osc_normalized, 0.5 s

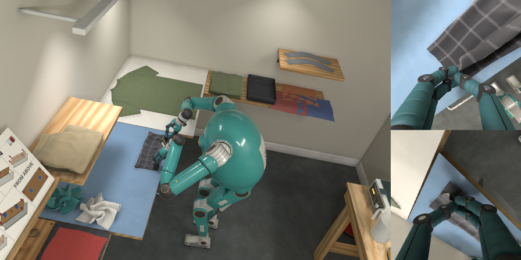R 405 -126 844, 47 0 -88, -62 71 -33, 0, tips 0 -6 143, 12 6 145, -12 6 146. L 416 141 855, 49 0 -87, -62 -71 -35, 0, tips 0 3 144, 12 -4 147, -12 4 143. Base. Camera 168 1560 2351, 3 -77 -64, -98 -14 13

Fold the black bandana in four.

[0.025, -0.007, -0.034, -0.001, 0.074, 0.001, 1.00, 0.000, 0.000, 0.000, 0.000, 0.000, 0.000, 0.000, 0.000, 0.000, 0.008, 0.000, -0.054, 0.002, 0.088, -0.001, 1.00, 0.000, 0.000, 0.000, 0.000, 0.000, 0.000, 0.000, 0.000, 0.000, -0.002, 0.000, 0.000]
